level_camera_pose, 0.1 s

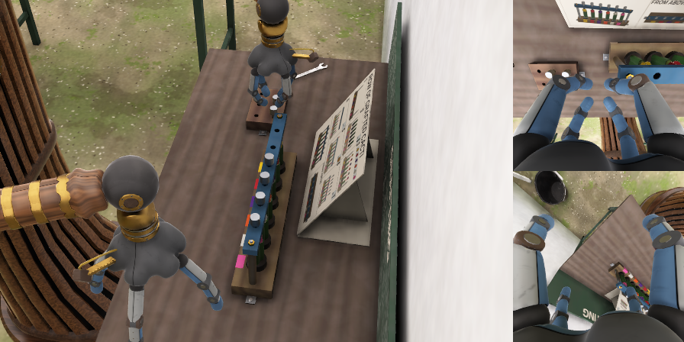R -195 948 645, 0 100 0, 17 0 99, 195, tips 0 -110 179, 109 0 179, 0 109 179, -109 0 179. L 25 1122 1419, 0 100 0, 57 0 -82, 37, tips 0 28 179, 28 0 179, 0 -28 179, -28 0 179. Base. Camera 1328, -1 71 71, 100 2 0
R451737411500600500517500599195t500500500i500500500m500500500r500500500 L506781605500600500557500418037t500500500i500500500m500500500r500500500 B500500500

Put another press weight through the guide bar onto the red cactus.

L507789615500600500557500418038
